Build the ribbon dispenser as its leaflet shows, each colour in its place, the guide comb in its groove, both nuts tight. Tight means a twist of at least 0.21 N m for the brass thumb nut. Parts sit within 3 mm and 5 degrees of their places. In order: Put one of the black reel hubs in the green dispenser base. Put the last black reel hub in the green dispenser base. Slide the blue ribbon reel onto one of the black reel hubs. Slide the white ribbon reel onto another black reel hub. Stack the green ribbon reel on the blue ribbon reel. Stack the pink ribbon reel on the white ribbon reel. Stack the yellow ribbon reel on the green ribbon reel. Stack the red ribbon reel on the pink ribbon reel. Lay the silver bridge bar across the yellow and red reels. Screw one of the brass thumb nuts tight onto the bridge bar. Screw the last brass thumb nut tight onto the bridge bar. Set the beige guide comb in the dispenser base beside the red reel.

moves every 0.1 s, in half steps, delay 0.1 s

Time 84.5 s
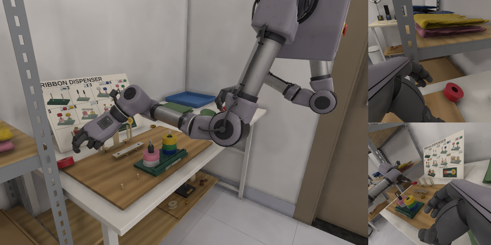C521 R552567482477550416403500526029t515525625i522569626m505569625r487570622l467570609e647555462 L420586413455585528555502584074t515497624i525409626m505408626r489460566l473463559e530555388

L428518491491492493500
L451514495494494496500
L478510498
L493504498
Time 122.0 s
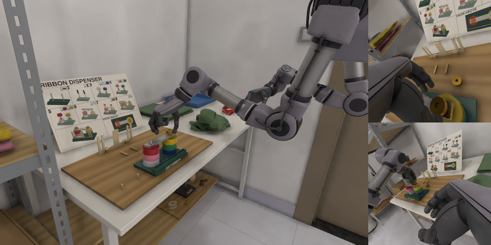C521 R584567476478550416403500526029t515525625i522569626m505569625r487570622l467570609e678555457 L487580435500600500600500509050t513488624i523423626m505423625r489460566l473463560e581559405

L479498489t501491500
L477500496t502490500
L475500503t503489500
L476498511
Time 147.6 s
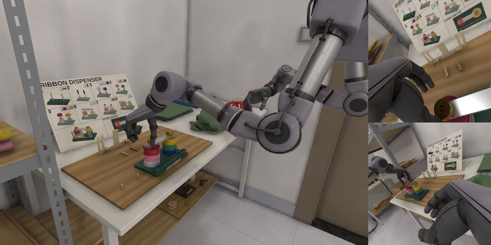C521 R583567476478550416403500526029t515525625i522569626m505569625r487570622l467570609e678555457 L468580415500600500596500471050t509488625i523423626m505423625r489460566l473463559e560552369

L482498513500476500500t504492499
L487498518501474502500t505493499
L496500519500474500500t506496500
L503502518500474500500t507501500
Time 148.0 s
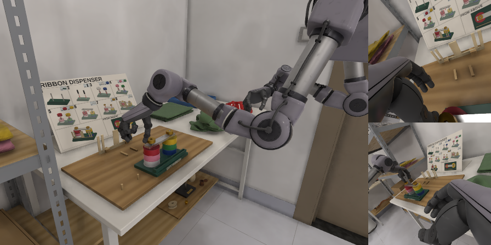C521 R583567476478550416403500526029t515525625i522569626m505569625r487570622l467570609e678555457 L465580417500600500599500486040t510479623i523423626m505423625r489460566l473463559e559554378

L510502515500476500500t506504501
L515502511500476500500t504505500
L519502504498476501500t502507501
L523502498498474501500t500507501
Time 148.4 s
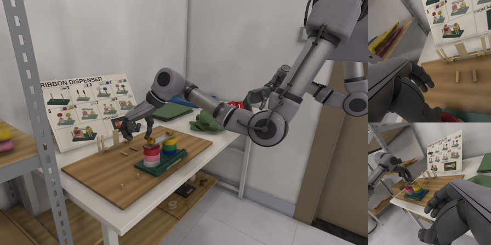C521 R583567476478550416403500526029t515525625i522569626m505569625r487570622l467570609e678555457 L467580419500600501600500504042t518480624i523423626m505423625r489460566l473463559e562556386

L522502491500476500500t498506501
L520502486499476498500t497506500
L517500478499476498500t496505500
L513500473500476500500t495504500
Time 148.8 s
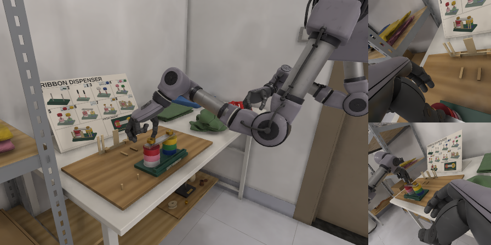C521 R583567476478550416403500526029t515525625i522569626m505569625r487570622l467570609e678555457 L472580417500600501597500525048t519486625i523423626m505423625r489460566l473463559e566557388

L508502471498476501500
L501502470498476501500t495500500
L494500472500476500500t495497499
L488498475499476498500t496495499
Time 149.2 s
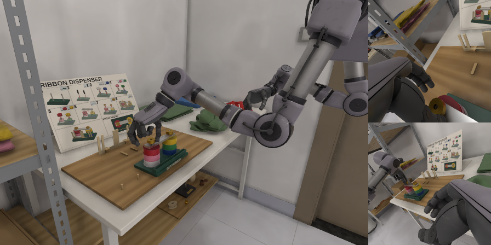C521 R584567476478550416403500526029t515525625i522569626m505569625r487570622l467570609e678555457 L473581412500600501591500542054t514493625i523423626m505423625r489460566l473463559e566557387

L484498480500476500500t498492499
L480498486498476501500t500490500
L478498493498476501500t503489500
L477496502501476502500t506488500
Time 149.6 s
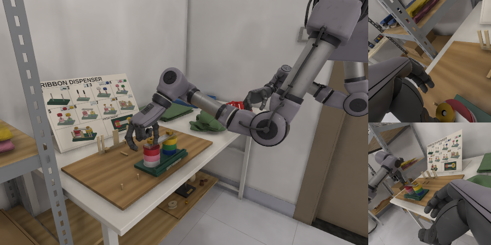C521 R584567476478550416403500526029t515525625i522569626m505569625r487570622l467570609e678555457 L471581408501600500583500556053t508491624i523423626m505423625r489460566l473463559e562555389

L481496512501474502500t509489500
L486498518501474502500t511492501
L492500524500474500500t510499501
L502504523502474499500t507504501
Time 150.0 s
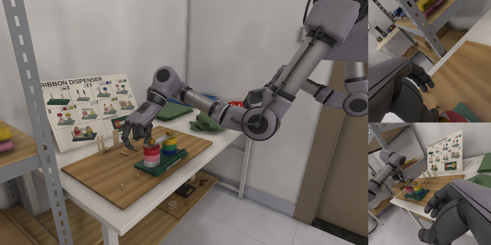C521 R583567476478550416403500526029t515525625i522569626m505569625r487570622l467570609e678555457 L468580409500600500572500570037t514476623i523423626m505423625r489460566l473463559e558554395

L511502517500476500500t504507501
L516500513500476500500t501507501
L521500509500476500500t498507501
L524500506500476500500t497505500
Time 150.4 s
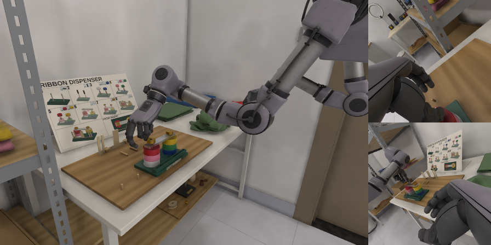C521 R583567476478550416403500526029t515525625i522569626m505569625r487570622l467570609e678555457 L470580413500600500558500582044t520482625i523423626m505423625r489460566l473463559e557553401

L525500499500476500500t496502500
L524502495499476498500t495502500
L517502494499486498500t494501500
Lt496499500
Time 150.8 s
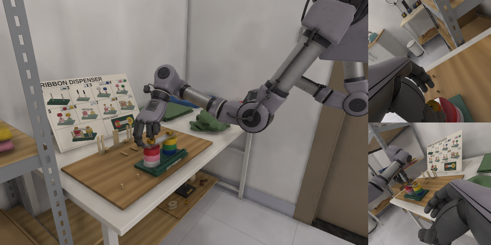C521 R583567476478550416403500526029t515525625i522569626m505569625r487570622l467570609e678555457 L475581413500600500543500590049t516487625i523423626m505423625r489460566l473463559e558553403

hold
Lt498497499
L501500497t498496499
L506500493
L511498485t499495500
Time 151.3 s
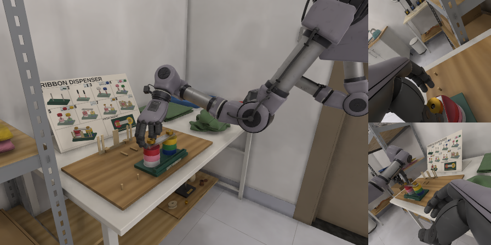C521 R583567476478550416403500526029t515525625i522569626m505569625r487570622l467570609e678555457 L475581413500600500542500591049t514488624i523423626m505423625r489460566l473463559e559553403

L509498479
L504498477t499494500
L497498475t499492499
L489498476t501491499
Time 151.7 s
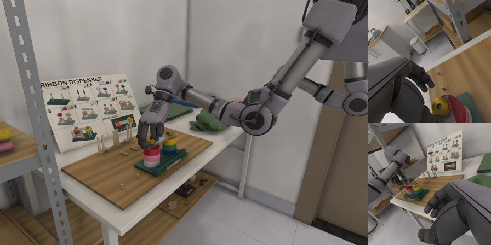C521 R584567476478550416403500526029t515525625i522569626m505569625r487570622l467570609e678555457 L477580409500600500542500591051t512490624i523423626m505423625r489460566l473463559e560554399

L482498481t503490499
L478498487t505490500
L473498496t507490500
L471496503501498502500t509492500
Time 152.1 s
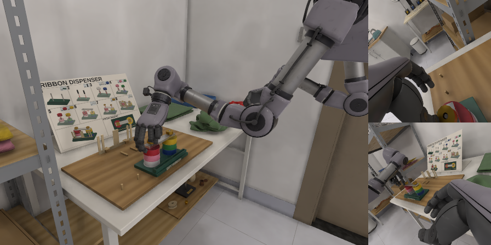C521 R584567476478550416403500526029t515525625i522569626m505569625r487570622l467570609e678555457 L474581405501600500543500590043t509481623i523423626m505423625r489460566l473463559e557553396

L473498513t510497501
L481500518t508503501
L489502521t504506501
L495500521t501506501
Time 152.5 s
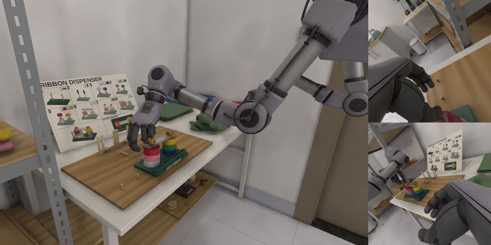C521 R583567476478550416403500526029t515525625i522569626m505569625r487570622l467570609e678555457 L470580407500600500542500591038t519477624i523423626m505423625r489460566l473463559e554551400

L500500522t499508501
L505500519t497506500
L512502515t496504500
L518502513t496503500
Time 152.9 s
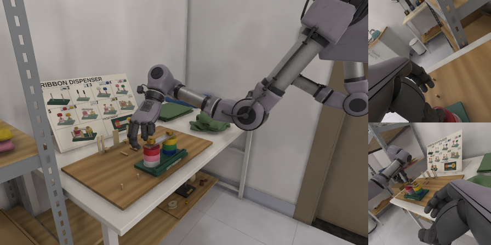C521 R583567476478550416403500526029t515525625i522569626m505569625r487570622l467570609e678555457 L470580412500600500542500591046t519484624i523423626m505423625r489460566l473463559e555551403

L522502507t496502500
L522500500
L521500492t496501500
L519502488t496500500
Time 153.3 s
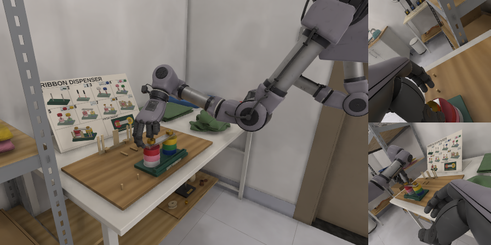C521 R583567476478550416403500526029t515525625i522569626m505569625r487570622l467570609e678555457 L474580413500600500542500591049t517487625i523423626m505423625r489460566l473463559e558553403

L514502482
L508500477t497496499
L501498476t498495499
L494498479t500494499
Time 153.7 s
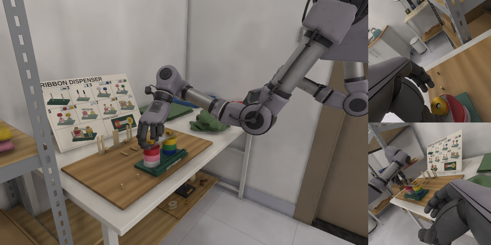C521 R584567476478550416403500526029t515525625i522569626m505569625r487570622l467570609e678555457 L477581410500600500542500591052t512490624i523423626m505423625r489460566l473463559e560554400

L486498480t501492500
L480498482t503491500
L476498488t505490500
L473496496t508489500
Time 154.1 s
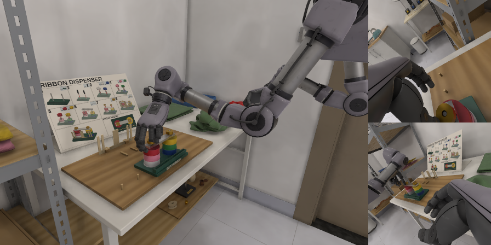C521 R584567476478550416403500526029t515525625i522569626m505569625r487570622l467570609e678555457 L476581406501600500542499591051t507490624i523423626m505423625r489460566l473463559e558554397

L472496504t511490500
L471498513t512493501
L478500521t510501501
L490502523t506505501
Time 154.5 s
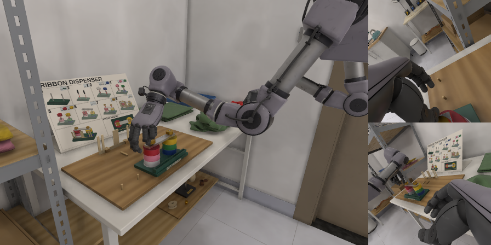C521 R583567476478550416403500526029t515525625i522569626m505569625r487570622l467570609e678555457 L470581406500600500542500591038t516476623i523423626m505423625r489460566l473463559e554552399

L498500522t500506501
L502500521t498508501
L509500518t496507501
L514500514t496504500
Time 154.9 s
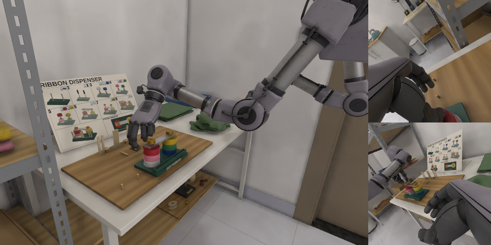C521 R583567476478550416403500526029t515525625i522569626m505569625r487570622l467570609e678555457 L470581411500600500542500591044t519482625i523423626m505423625r489460566l473463559e554551403

L519502510t496504500
L521502505t495504500
L523502498
L522502491t495502499
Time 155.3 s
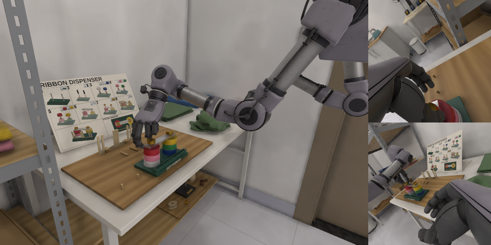C521 R583567476478550416403500526029t515525625i522569626m505569625r487570622l467570609e678555457 L474581413500600500542500591049t517487625i523423626m505423625r489460566l473463559e558552404

L518502485
L512500480t496498499
L505498479t499497500
L498500479t500495500
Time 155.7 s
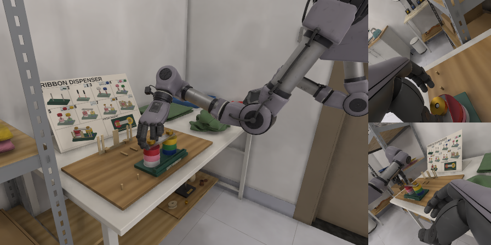C521 R584567476478550416403500526029t515525625i522569626m505569625r487570622l467570609e678555457 L477581410500600500542500591052t512490624i523423626m505423625r489460566l473463559e560554400

L492500479t501493500
L488500479t502491500
L481498484t504490500
L475498490t506489500
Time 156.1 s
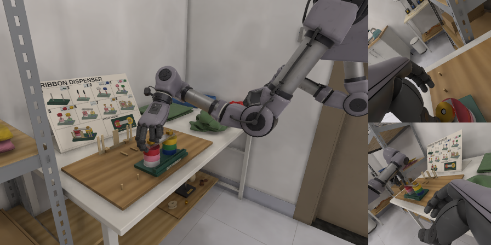C521 R584567476478550416403500526029t515525625i522569626m505569625r487570622l467570609e678555457 L476581406501600500542499591053t509491624i523423626m505423625r489460566l473463559e558554397

L471498498t509489500
L471498507t512489501
L472498517t513494501
L481500524t510502501
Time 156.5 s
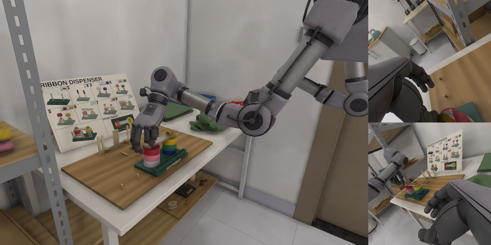C521 R583567476478550416403500526029t515525625i522569626m505569625r487570622l467570609e678555457 L471581406500600500543500590037t516475624i523423626m505423625r489460566l473463559e555552398

L492502524t505505501
L499500520t498506501
L505500518t495507501
L511500517t495504500
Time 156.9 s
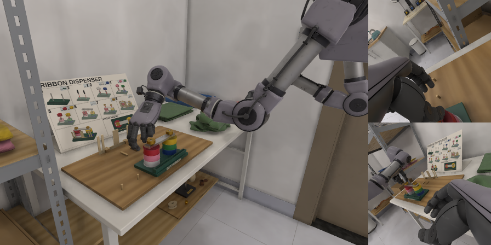C521 R583567476478550416403500526029t515525625i522569626m505569625r487570622l467570609e678555457 L470581411500600500542500591043t519481625i523423626m505423625r489460566l473463559e554551402

L516502513
L521502509t496504500
L522502502t495504500
L523502498
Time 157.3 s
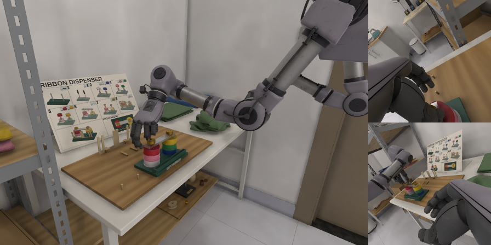C521 R583567476478550416403500526029t515525625i522569626m505569625r487570622l467570609e678555457 L473581413500600500542500591046t518484625i523423626m505423625r489460566l473463559e557552404

L518502495t494502499
Lt495499499
hold
Lt499497500
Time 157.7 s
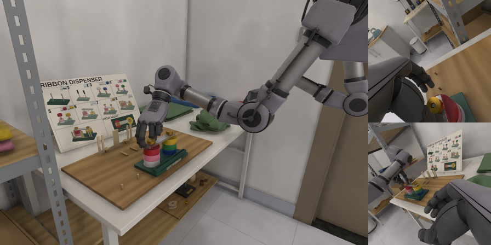C521 R583567476478550416403500526029t515525625i522569626m505569625r487570622l467570609e678555457 L476581413500600500542500591049t512487624i523423626m505423625r489460566l473463559e559553403

Lt500496500
Lt501495500
L502500495t502495500
L508498488t502494500
L510498481t502494500
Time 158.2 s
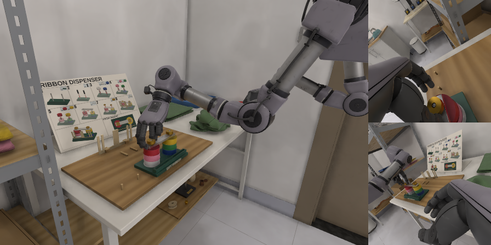C521 R583567476478550416403500526029t515525625i522569626m505569625r487570622l467570609e678555457 L476581412500600500542500591049t513487624i523423626m505423625r489460566l473463559e559553402

L504500477t502493499
L499500475
L491500476t502490499
L483498479t503488499
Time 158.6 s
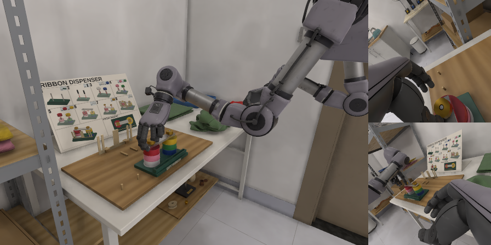C521 R584567476478550416403500526029t515525625i522569626m505569625r487570622l467570609e678555457 L477581408500600501542499591052t512490624i523423626m505423625r489460566l473463559e560554398

L476498483t505486500
L472498489t508485500
L470496499t510486500
L472496511t510493500
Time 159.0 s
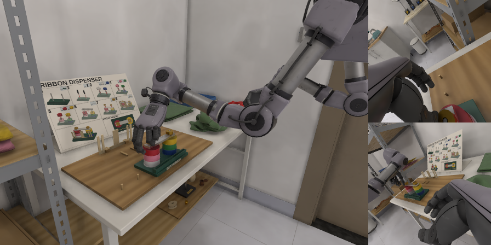C521 R584567476478550416403500526029t515525625i522569626m505569625r487570622l467570609e678555457 L473581405500600500543500590037t514476624i523423626m505423625r489460566l473463559e556553397

L479498519t505500500
L483502517t499507501
L475502514t497509501
L477498519t497507501
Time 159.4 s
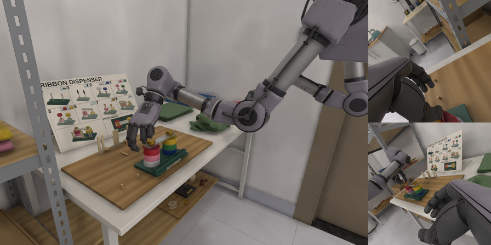C521 R584567476478550416403500526029t515525625i522569626m505569625r487570622l467570609e678555457 L468581409500600500542500591042t517480624i523423626m505423625r489460566l473463559e553550401

L491498531t498504500
L511500539
L529502536
L538500522t500495500i500505500m500504500
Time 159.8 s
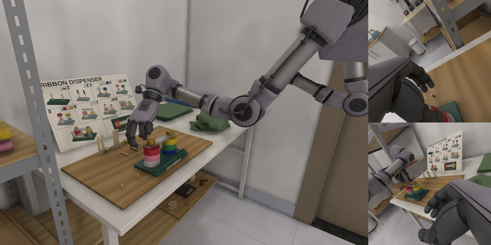C521 R583567476478550416403500526029t515525625i522569626m505569625r487570622l467570609e678555457 L471581417500600500542500591045t515484624i523423626m505423625r489460566l473463559e554550407

L545500506t500497500i500503500m500501500
L535500497t500493499i500505499m500504499r500500499l500500499
L518500497t500498500i500502500m500502500r500500501l500500501
Lt500498500i500502500r500499500l500500501
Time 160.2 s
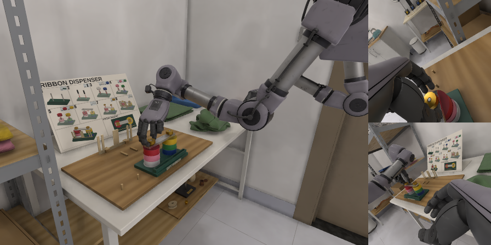C521 R584567476478550416403500526029t515525625i522569626m505569625r487570622l467570609e678555457 L477581416500600500542500591035t515478624i523428625m505427625r489460566l473463559e559553406

Lt500495499i500503499m500503499r500500499l500500499
L500500500t500499500i500500499m500501500r500500499l500499500
Lt500501500i500499500r500500501l500499500
L502500499r500500501l500500501
Lt500498500i500502500m500503500
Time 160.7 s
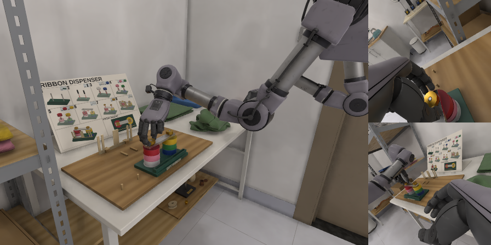C521 R583567476478550416403500526029t515525625i522569626m505569625r487570622l467570609e678555457 L477581416500600500542500591034t515477624i523428625m505428625r489460566l473462559e559553406

Lt500496500i500505500m500505500
Lm500505500
Lt500496500i500504500m500505500
Li500505500m500500499
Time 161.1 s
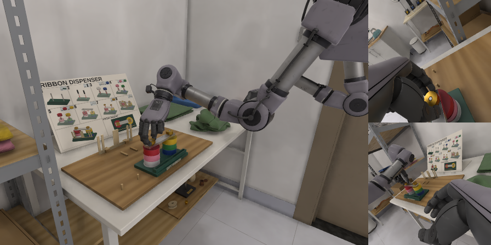C521 R583567476478550416403500526029t515525625i522569626m505569625r487570622l467570609e678555457 L477581416500600500542500591026t515473624i522433625m505432626r489460566l473462560e560553406

Lt500497500i500501500m500499500
Lt501487496i499507498m500508497r500500499l500500499
Lt502475491i499513495m500514495r500500497l500500497
L500500500500524500500t502477492i499513496
L500500500500564500500t503474490i499514495m500514494r500500497
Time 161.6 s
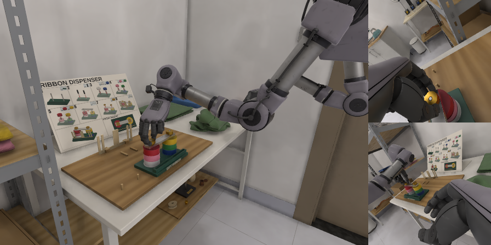C521 R583567476478550416403500526029t515525625i522569626m505569625r487570622l467570609e678555457 L477581416500600500544500590021t515470624i522435625m505433625r489460564l473462558e561553405

L500500500500592500500i499513496r500500497l500500498
L500500500500602500500t503472489i499514495m500515494l500500498
L499500498500606500500t503469487i499515495m500517494r500500497l500500498
L497498499501606502500t504465484i499517494m500518492l500500498
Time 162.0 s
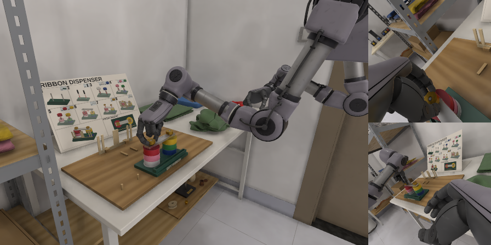C521 R584567476478550416403500526029t515525625i522569626m505569625r487570622l467570609e678555457 L477581417501600500590499544020t516470624i522436625m505434625r489460561l473462555e569558390

L497498499501580502500t504463483i499517494m500518492r500499497l500499498
L497498499503542501500t503463482r500499497l500499498
Ll500499498
hold
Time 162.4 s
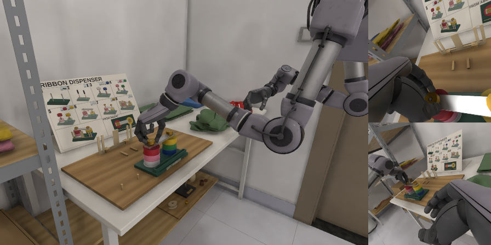C521 R584567476478550416403500526029t515525625i522569626m505569625r487570622l467570609e678555457 L477581416500600500600500498019t517470624i522437624m505435625r488459557l473461553e570558379

Lr500499499l500499499
L496498500500516500500
L496498500500546500500
L495498498500568500500
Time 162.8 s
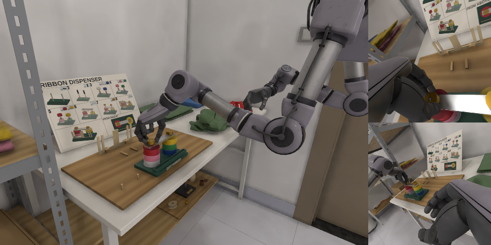C521 R584567476478550416403500526029t515525625i522569626m505569625r487570622l467570609e678555457 L477581417500600500599500489019t517470624i522437624m505435625r488458556l472460552e569556373

L495498498500576500500
L494498500500578500500
L494498500502576499500
L494498500503560501500
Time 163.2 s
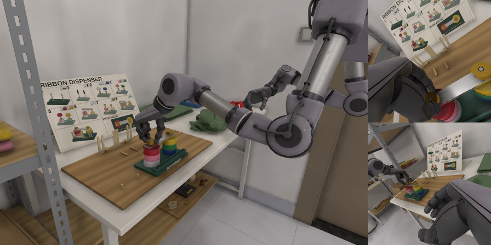C521 R584567476478550416403500526029t515525625i522569626m505569625r487570622l467570609e678555457 L477581416500600499579499439019t517471624i522437624m505436625r488458556l472460552e561549357

L494498500503530501500
Lt499464483r500499500l500499499
hold
hold
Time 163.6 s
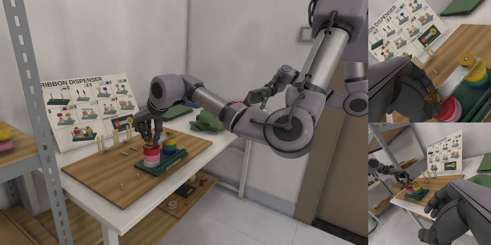C521 R584567476478550416403500526029t515525625i522569626m505569625r487570622l467570609e678555457 L477581416500600500565500424019t519470624i522437625m505436624r488457556l472460551e559546353

L494498502502524499500t498464483
L494498502500550500500
L492498501500562500500
L492498501502560499500
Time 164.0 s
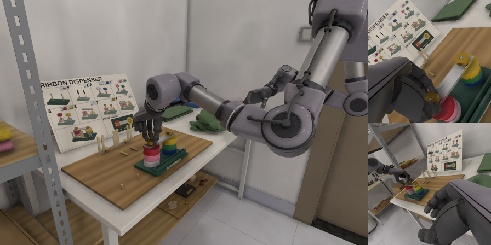C521 R584567476478550416403500526029t515525625i522569626m505569625r487570622l467570609e678555457 L478581416500600499546500411019t518470624i522437624m505436624r488457556l472460551e554542351

L492498501502536499500t497464482
hold
L493498503500504500500
hold
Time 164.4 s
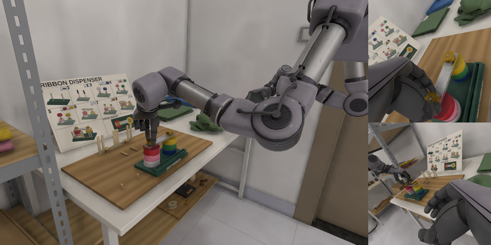C521 R584567476478550416403500526029t515525625i522569626m505569625r487570622l467570609e678555457 L478581416500600500526500403018t519470623i522437624m505436624r488457556l472460551e550540352

hold
L493498503501518502500t495464483
L493498503501532502500
L493498503500526500500
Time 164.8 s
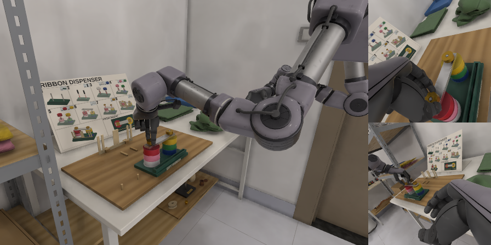C521 R584567476478550416403500526029t515525625i522569626m505569625r487570622l467570609e678555457 L478581416500600500517500402018t519470623i522437624m505437624r488457556l472460551e549540353

hold
hold
L496498501500508500500t494464483
L498498501500514500500
